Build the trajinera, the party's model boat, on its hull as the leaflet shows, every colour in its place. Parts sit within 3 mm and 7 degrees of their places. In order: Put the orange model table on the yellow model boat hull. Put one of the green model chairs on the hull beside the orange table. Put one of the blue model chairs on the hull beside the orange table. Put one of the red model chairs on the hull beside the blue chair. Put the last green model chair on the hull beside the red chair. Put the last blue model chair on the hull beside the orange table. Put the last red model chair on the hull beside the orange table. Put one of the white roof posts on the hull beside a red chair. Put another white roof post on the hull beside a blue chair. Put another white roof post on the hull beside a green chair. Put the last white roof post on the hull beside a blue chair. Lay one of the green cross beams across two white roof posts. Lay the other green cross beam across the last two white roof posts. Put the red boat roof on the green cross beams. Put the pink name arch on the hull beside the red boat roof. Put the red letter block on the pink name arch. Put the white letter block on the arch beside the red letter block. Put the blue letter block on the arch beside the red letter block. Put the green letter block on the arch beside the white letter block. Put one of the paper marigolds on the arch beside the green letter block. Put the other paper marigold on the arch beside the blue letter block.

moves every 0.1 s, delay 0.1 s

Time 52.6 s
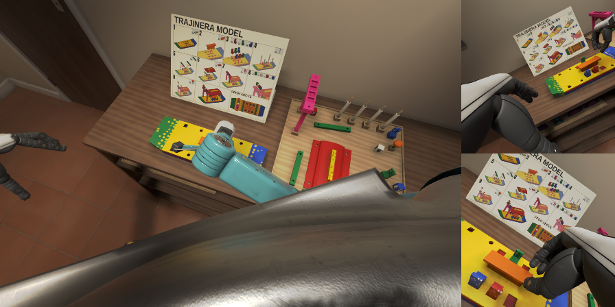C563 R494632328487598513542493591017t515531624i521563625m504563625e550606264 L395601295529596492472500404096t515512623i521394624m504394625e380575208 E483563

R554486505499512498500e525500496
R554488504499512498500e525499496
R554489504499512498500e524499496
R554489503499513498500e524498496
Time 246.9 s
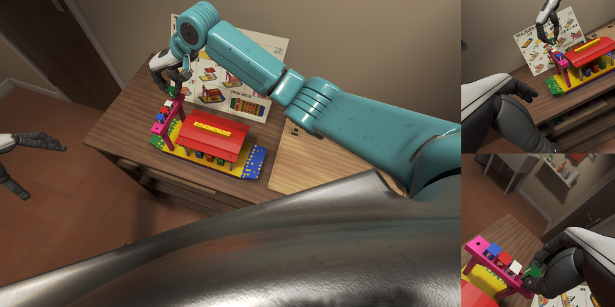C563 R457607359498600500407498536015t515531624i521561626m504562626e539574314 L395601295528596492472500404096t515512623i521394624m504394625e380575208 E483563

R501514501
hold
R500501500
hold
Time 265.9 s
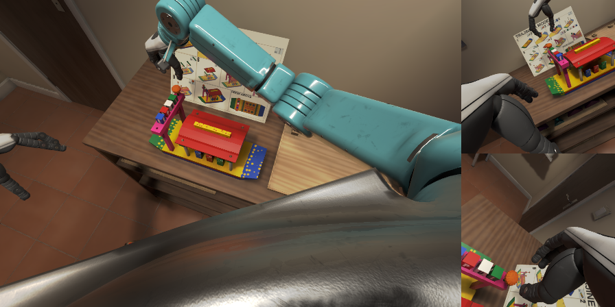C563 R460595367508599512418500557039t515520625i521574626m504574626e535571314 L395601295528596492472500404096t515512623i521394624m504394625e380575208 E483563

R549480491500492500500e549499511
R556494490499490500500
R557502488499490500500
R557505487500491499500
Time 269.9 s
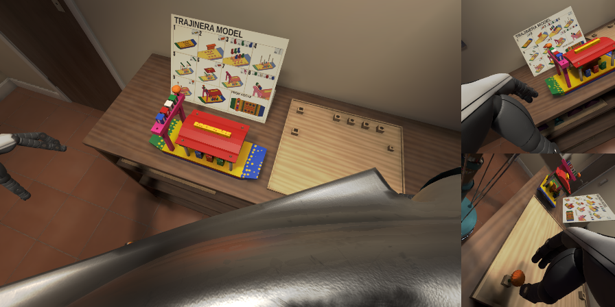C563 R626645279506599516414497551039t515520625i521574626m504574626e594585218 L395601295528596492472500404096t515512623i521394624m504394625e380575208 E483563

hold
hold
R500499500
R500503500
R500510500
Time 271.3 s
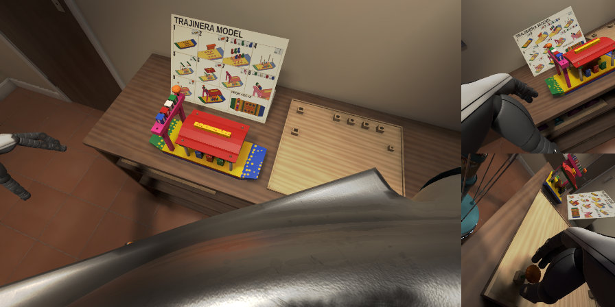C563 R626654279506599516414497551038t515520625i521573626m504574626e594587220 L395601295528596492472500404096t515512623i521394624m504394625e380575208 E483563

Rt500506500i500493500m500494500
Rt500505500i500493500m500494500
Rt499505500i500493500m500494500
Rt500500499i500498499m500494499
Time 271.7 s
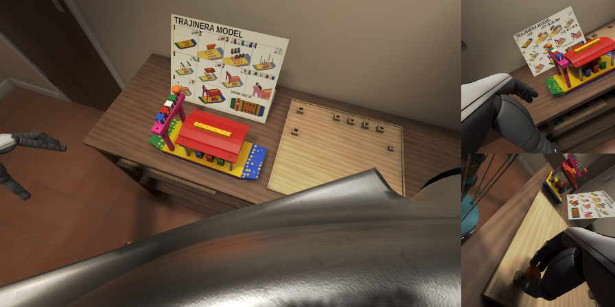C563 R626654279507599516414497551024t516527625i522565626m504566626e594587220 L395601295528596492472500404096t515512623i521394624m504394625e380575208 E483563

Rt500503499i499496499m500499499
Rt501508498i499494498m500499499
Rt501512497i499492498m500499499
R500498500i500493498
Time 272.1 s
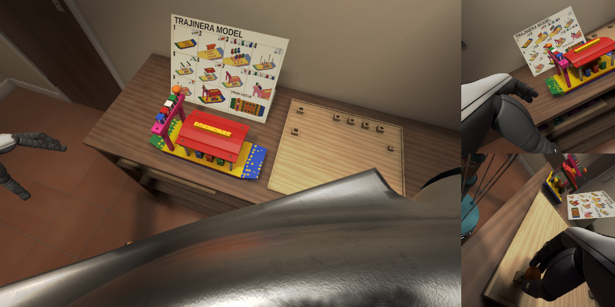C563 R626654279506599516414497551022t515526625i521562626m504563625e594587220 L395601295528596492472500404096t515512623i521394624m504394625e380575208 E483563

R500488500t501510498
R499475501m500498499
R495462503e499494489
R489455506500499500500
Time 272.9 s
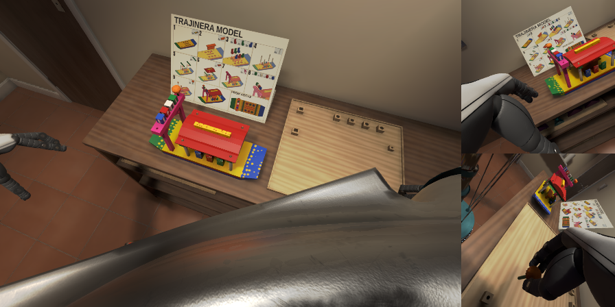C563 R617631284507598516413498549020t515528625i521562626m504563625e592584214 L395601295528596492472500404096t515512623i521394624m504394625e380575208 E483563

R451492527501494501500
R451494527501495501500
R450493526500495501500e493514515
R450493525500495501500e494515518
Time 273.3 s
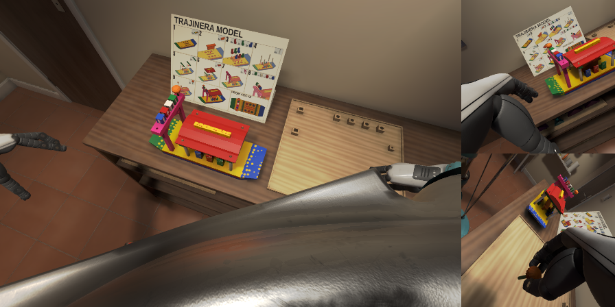C563 R597627295505598517409498542019t515528624i521562626m504563625e590588217 L395601295528596492472500404096t515512623i521394624m504394625e380575208 E483563

R450493525500495500500e494514520
R450492524501496500500e494513522
R449492523501497501500e492514524
R449493522500497501500e490515527
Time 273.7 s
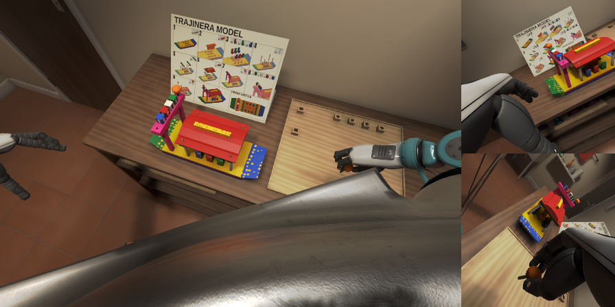C563 R576624306505598517406498535019t515528624i521562626m504563625e587594226 L395601295528596492472500404096t515512623i521394624m504394625e380575208 E483563

R449492522500497500500e488515530
R448492521e486514531
R447492519500499501500e482514532
R447491518500499501500e481512533
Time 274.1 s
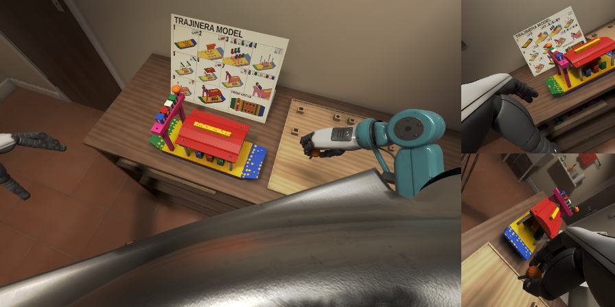C563 R555621315504598517405499532019t515528624i521562626m504563625e583600238 L395601295528596492472500404096t515512623i521394624m504394625e380575208 E483563

R447491518e488508534
R447492516e485506534
R447492515500501501500e483505534
R446491514500502501500e480503535
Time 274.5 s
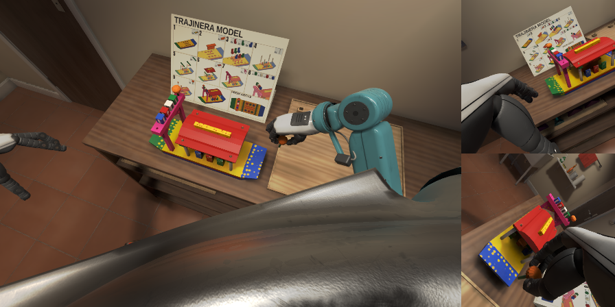C563 R532617323504599517405499531019t515528624i521562626m504563625e576604253 L395601295528596492472500404096t515512623i521394624m504394625e380575208 E483563

R446491513501502501500e480501535
R445491512501502501500e478499535
R445491511500503501500t503512497e479495538
R445491510500504501500e480491540
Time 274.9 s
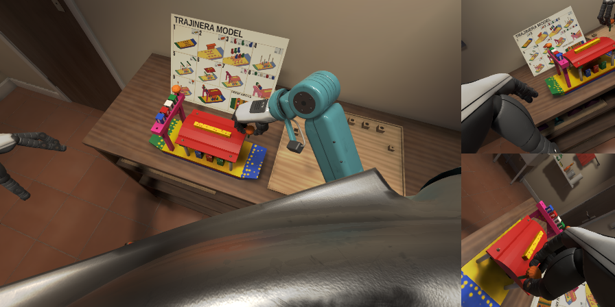C563 R509613329504598517406498534019t515528624i521562626m504563625e567604268 L395601295528596492472500404096t515512623i521394624m504394625e380575208 E483563

R445491508500505501500e480488541
R444491507500506501500e477485540
R444491506500506501500e473482539
R444491505500506501500e469479537
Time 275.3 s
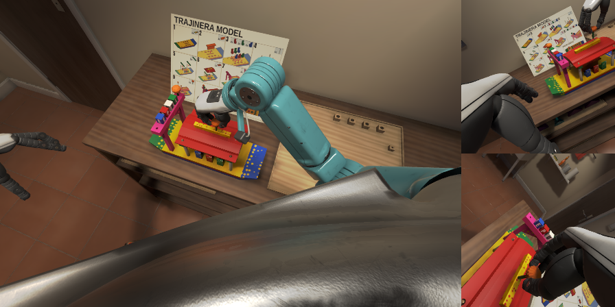C563 R486609333505598517409498541019t516528624i521562626m504563625e558600286 L395601295528596492472500404096t515512623i521394624m504394625e380575208 E483563

R444491503500507501500e466476534
R444491502500508501500e462473529
R445491502500509501500e455476516
R448494500500509501500e454478508
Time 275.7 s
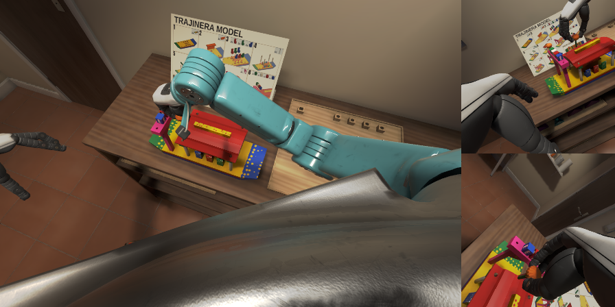C563 R463606335507598516414498550019t516528624i521562626m504563625e544590300 L395601295528596492472500404096t515512623i521394624m504394625e380575208 E483563

R461505498499506501500e470484505
R478515499499503501500e487491504
R492513500e498497502
R498506500
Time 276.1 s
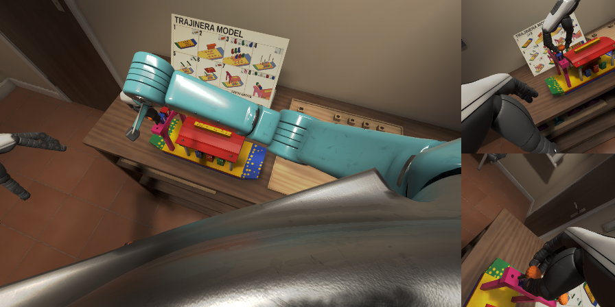C563 R447607335509598515419498559019t516528624i521562626m504563625e531582303 L396601295528596492472500404096t515512623i521394624m504394625e380575209 E483563

R500501500500500500500
hold
hold
R499501500500500499500
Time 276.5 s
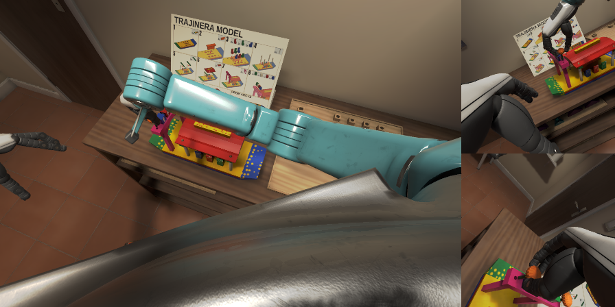C563 R446608335509598515419498559019t516528624i521562626m504563625e531582303 L395601295528596492472500404096t515512623i521394624m504394625e380575208 E483563

R498502500499500498500e497494505
R497503499499500497500e497491508
R498502500499500497500e497491507
R499501500
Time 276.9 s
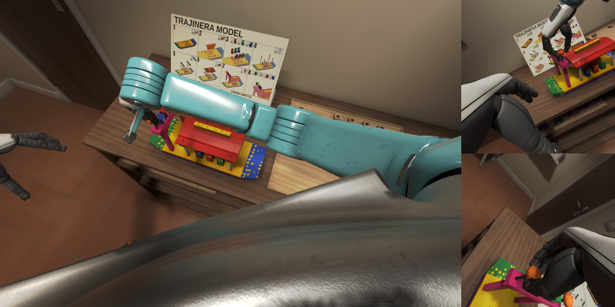C563 R445609335511598515419501559019t516528624i521562626m504563625e530580305 L395601295528596492472500404096t515512623i521394624m504394625e380575208 E483563

Rt501512497m500498500
hold
hold
R500501500499500500500
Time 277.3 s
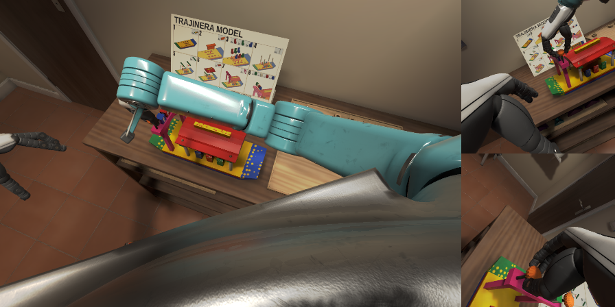C563 R445609335513598514419502559019t515528624i521562626m504563625e529579306 L395601295528596492472500404096t515512623i521394624m504394625e380575208 E483563

R500502500e502496504
R500503500e503495507
R500503501e503495506
R500504501499500500500e503496505
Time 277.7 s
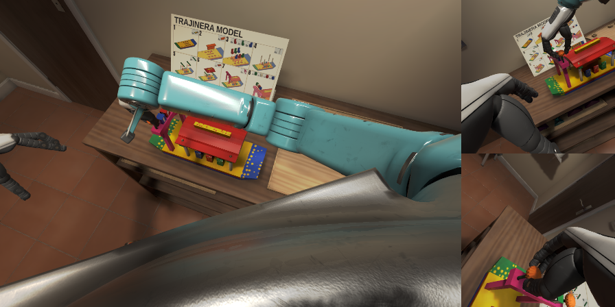C563 R445610335513598513419502559019t515528624i521562626m504563625e530578307 L395601295528596492472500404096t515512623i521394624m504394625e380575208 E483563

R500502500e503496504
Re502498503
hold
hold
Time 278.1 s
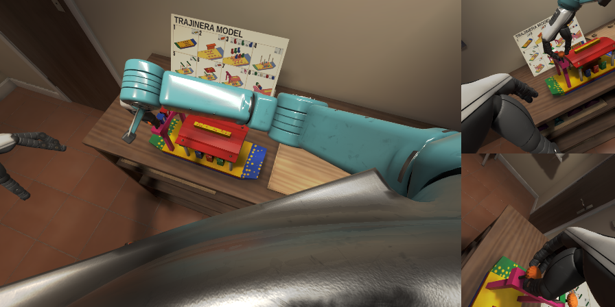C563 R445611335513598513419503559019t515528624i521562626m504563625e530576309 L395601295528596492472500404096t515512623i521394624m504394625e380575208 E483563

R500500500
hold
R500501500500500501500
R500503501
R500505501499500501500
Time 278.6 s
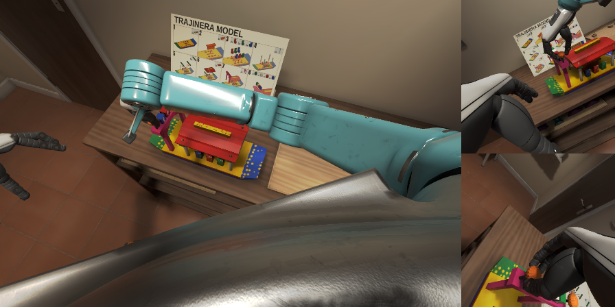C563 R445611335512599513419502559019t515528624i521562626m504563625e531576309 L395601295528596492472500404096t515512623i521394624m504394625e380575208 E483563

R500505500
R500504500
R500504500
R500504500
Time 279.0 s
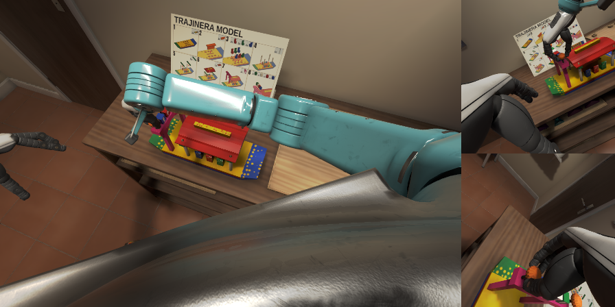C563 R445613335511599512419502559019t515528624i521562626m504563625e531577308 L395601295528596492472500404096t515512623i521394624m504394625e380575208 E483563

hold
hold
Rt501506499i500496499m500499500
Rt501500500i500500501m500499500
Rt500499500i500501500m500501500
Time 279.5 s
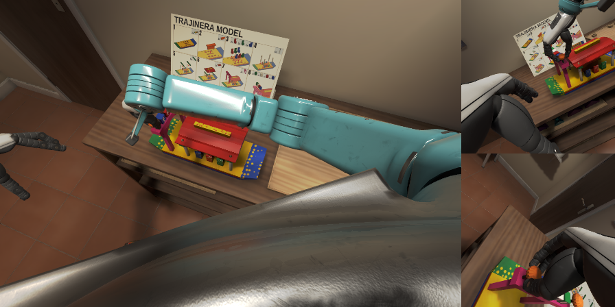C563 R445614335511599512419502559020t515528625i521562626m504563626e531577308 L395601295528596492472500404096t515512623i521394624m504394625e380575208 E483563

Rt500498500i500501500m500502500
Rt500498500i500502499m500503500
Rt500498500i500503500m500503500
Rt500493500i500510500m500508500
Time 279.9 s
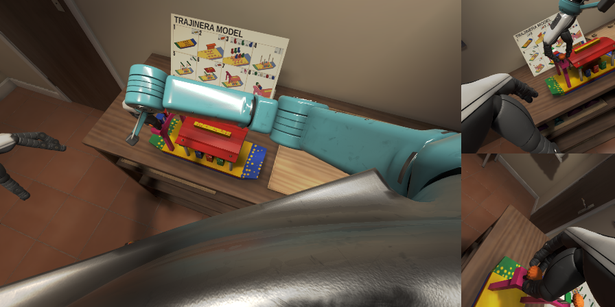C563 R445614335511599512419502559024t515526625i521564626m504566626e531577308 L395601295528596492472500404096t515512623i521394624m504394625e380575208 E483563

Rt500493500i500511500m500509500
hold
hold
Ri500501500
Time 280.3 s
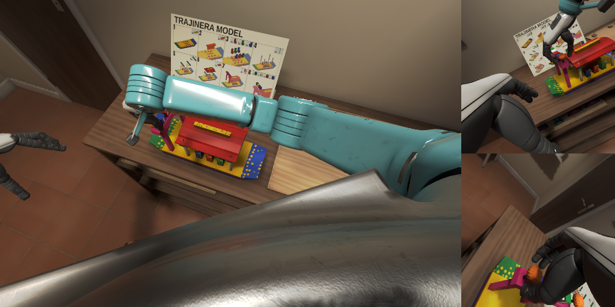C563 R445614335511599512419502559041t515519625i521575626m504574626e531578308 L395601295528596492472500404096t515512623i521394624m504394625e380575208 E483563

hold
R500499500
hold
R500492500
R500480500
R500465500
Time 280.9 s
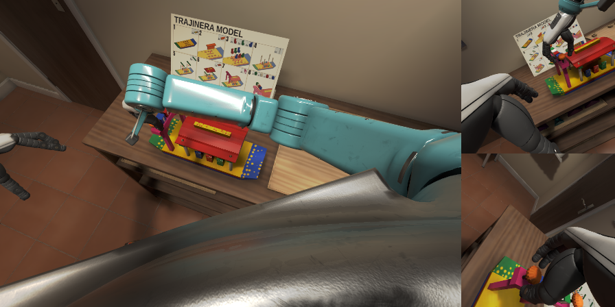C563 R445613335511599512419502559042t515518625i521575626m504575626e531577308 L395601295528596492472500404096t515512623i521394624m504394625e380575208 E483563

R500453500499500501500e495480512
R500445500497500503500e497470519
R501442501495500505500e498469519
R502450502493500506500e499477513
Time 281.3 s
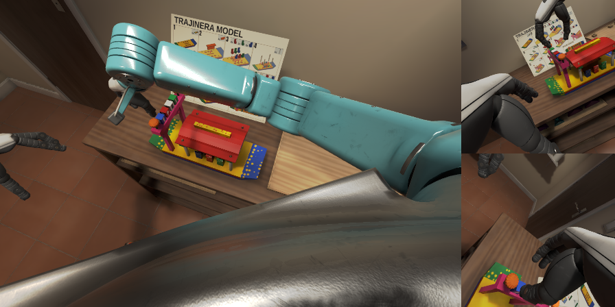C563 R445595335509599510419501558042t515518625i521575626m504575626e530569314 L395601295528596492472500404096t515512623i521394624m504394625e380575208 E483563

R501466501492500506500
R501482501494500505500
R500493501
hold
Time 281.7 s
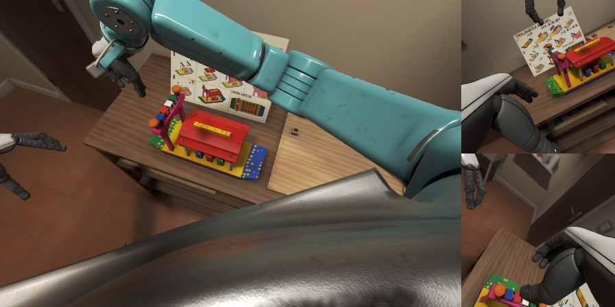C563 R445579335501600501419500558042t515518625i521575626m504575626e530563317 L395601295528596492472500404096t515512623i521394624m504394625e380575208 E483563

hold
R500500500
hold
hold
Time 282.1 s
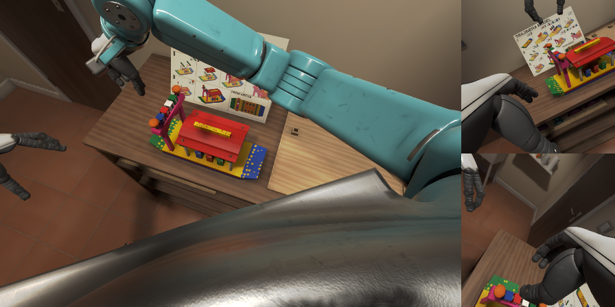C563 R445579335500600500419500558042t515518625i521575626m504575626e530563317 L395601295528596492472500404096t515512623i521394624m504394625e380575208 E483563

hold
hold
hold
hold
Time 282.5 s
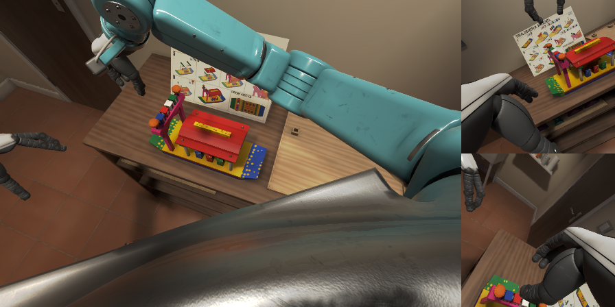C563 R445579335500600500419500558042t515518625i521575626m504575626e530563317 L395601295528596492472500404096t515512623i521394624m504394625e380575208 E483563

done
